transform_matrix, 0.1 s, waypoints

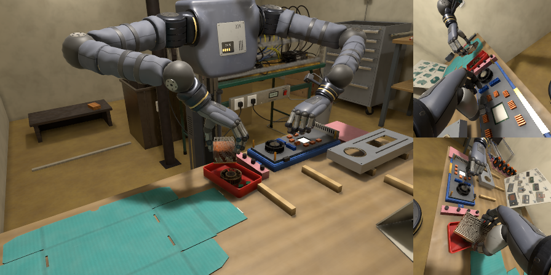R 475 -286 107, -1 1 -100, 53 85 0, 52, tips 15 12 125, 21 79 125, 4 79 125, -12 79 122, -28 75 109. L 476 -11 60, -1 -21 -98, 3 98 -21, 9, tips 17 -30 106, 18 -65 107, 6 -44 74, -10 -40 66, -22 -39 59. Base. Camera 1061 -686 468, -78 46 -43, 53 85 -4
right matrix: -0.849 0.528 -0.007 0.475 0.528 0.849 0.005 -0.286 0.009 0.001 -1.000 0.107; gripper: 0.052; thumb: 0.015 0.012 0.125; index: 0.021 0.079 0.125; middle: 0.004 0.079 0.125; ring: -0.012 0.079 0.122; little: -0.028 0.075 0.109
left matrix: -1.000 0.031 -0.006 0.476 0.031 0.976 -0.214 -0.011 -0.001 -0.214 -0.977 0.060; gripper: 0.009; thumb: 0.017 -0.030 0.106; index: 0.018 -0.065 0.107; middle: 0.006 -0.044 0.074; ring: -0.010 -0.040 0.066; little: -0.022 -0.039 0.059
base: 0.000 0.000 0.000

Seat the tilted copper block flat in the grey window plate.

right matrix: -0.849 0.528 -0.007 0.475 0.528 0.849 0.005 -0.285 0.008 0.001 -1.000 0.109; gripper: 0.038; thumb: 0.017 0.051 0.115; index: 0.021 0.057 0.120; middle: 0.005 0.066 0.122; ring: -0.011 0.073 0.120; little: -0.028 0.074 0.109
left matrix: -1.000 0.030 -0.002 0.476 0.030 0.977 -0.212 -0.010 -0.004 -0.212 -0.977 0.054; gripper: 0.010; thumb: 0.018 -0.030 0.107
